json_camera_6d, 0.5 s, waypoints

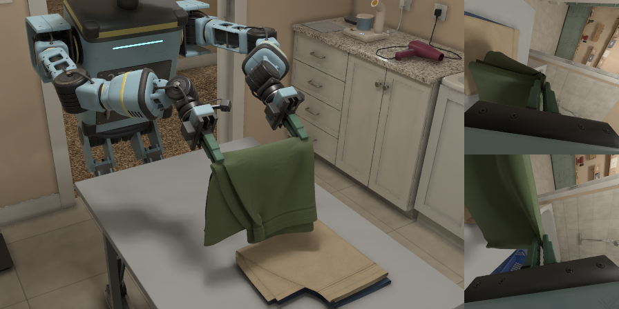R -34 11 1243, 43 78 -46, 25 -59 -77, 8. L 173 -43 1345, 44 78 -45, 25 -58 -77, 7. Base. Camera 1723, 2 -88 -48
{"right": {"position": [-0.034, 0.011, 1.243], "rotation": [0.867, -0.217, 0.449, 0.250, -0.590, -0.768], "gripper": 0.008}, "left": {"position": [0.173, -0.043, 1.345], "rotation": [0.863, -0.230, 0.450, 0.248, -0.584, -0.773], "gripper": 0.007}, "base": [0.000, 0.000, 0.000]}

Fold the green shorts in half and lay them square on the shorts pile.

{"right": {"position": [-0.035, 0.011, 1.243], "rotation": [0.867, -0.217, 0.448, 0.249, -0.592, -0.767], "gripper": 0.007}, "left": {"position": [0.173, -0.044, 1.345], "rotation": [0.862, -0.231, 0.451, 0.247, -0.586, -0.772], "gripper": 0.004}, "base": [0.047, 0.013, 0.013]}
